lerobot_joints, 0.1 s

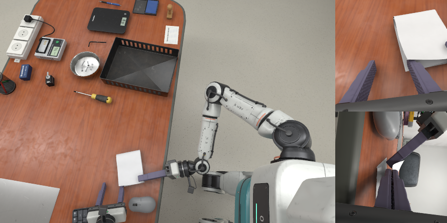R joints 53 42 -109 115 -46 -67 -155, 504 -80 770, 93 32 -16, 18 -3 98, 2. L joints 70 18 -83 58 -73 47 -51, 618 -36 758, 18 -69 -70, -97 -26 0, 64. Torso joints 267. Camera 396 -53 1683, 4 -35 -94, -99 -14 1
{"right_j1.pos": 53.3, "right_j2.pos": 41.9, "right_j3.pos": -108.5, "right_j4.pos": 115.4, "right_j5.pos": -45.6, "right_j6.pos": -67.2, "right_j7.pos": -154.5, "right_grip.pos": 1, "left_j1.pos": 70.1, "left_j2.pos": 17.9, "left_j3.pos": -82.5, "left_j4.pos": 58.1, "left_j5.pos": -72.7, "left_j6.pos": 46.7, "left_j7.pos": -50.6, "left_grip.pos": 50, "t1.pos": 267.1}

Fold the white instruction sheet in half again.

{"right_j1.pos": 52.9, "right_j2.pos": 40.8, "right_j3.pos": -109.4, "right_j4.pos": 113.5, "right_j5.pos": -45.8, "right_j6.pos": -67.2, "right_j7.pos": -156.6, "right_grip.pos": 0, "left_j1.pos": 70.0, "left_j2.pos": 17.8, "left_j3.pos": -82.9, "left_j4.pos": 58.0, "left_j5.pos": -73.0, "left_j6.pos": 46.6, "left_j7.pos": -50.5, "left_grip.pos": 50, "t1.pos": 266.9}
